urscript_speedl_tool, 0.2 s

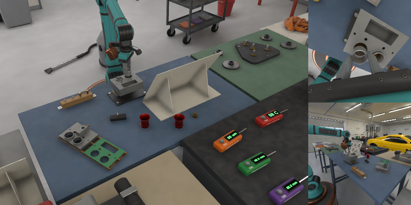R -156 887 1418, 0 100 0, -30 0 -95, 38. Base. Camera 1030, 0 62 78, 100 0 0

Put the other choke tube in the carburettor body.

speedl(in_tool([0.012, 0.010, 0.019, 0.00, 0.00, 0.00]), a=5)
rq_move(188)
set_base([0.000, 0.000, 0.00])
